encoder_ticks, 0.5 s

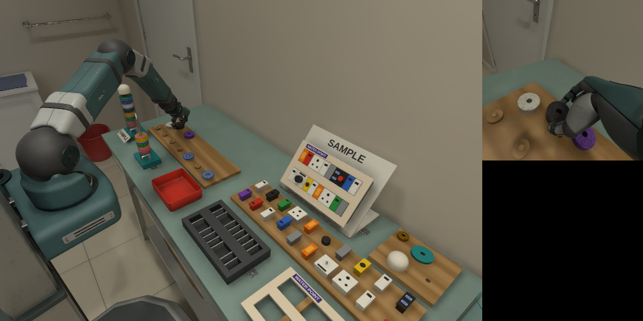R joints -33 64 76 -3 35, 651 420 60, -3 39 -92, 100 10 1, 28, tips 15 17 124, 15 76 126, 6 44 65. Torso joints 691. Base. Camera -14 -659 718, 58 58 -58, 70 -71 -1
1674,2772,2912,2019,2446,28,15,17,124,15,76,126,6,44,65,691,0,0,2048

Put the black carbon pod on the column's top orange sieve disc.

1655,2525,3205,1979,2447,13,16,24,123,16,67,125,6,45,63,691,0,0,2048
